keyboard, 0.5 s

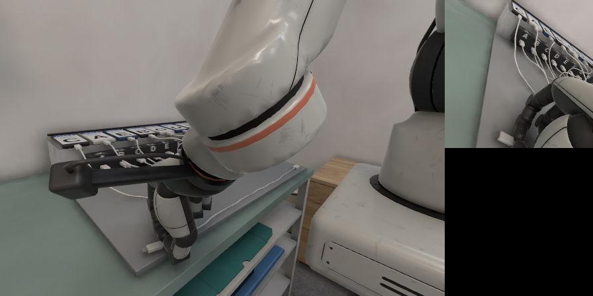R -71 248 291, -4 99 10, -45 -11 89, 0, tips 25 56 151, 30 74 153, 9 62 91, -14 58 81, -30 59 74. Base. Camera 254, 1 27 96, 100 -5 0

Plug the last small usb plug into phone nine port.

> r13 thumb 0 -1 1 index 0 0 1 middle 0 2 0 ring 0 2 -1 little -1 0 1
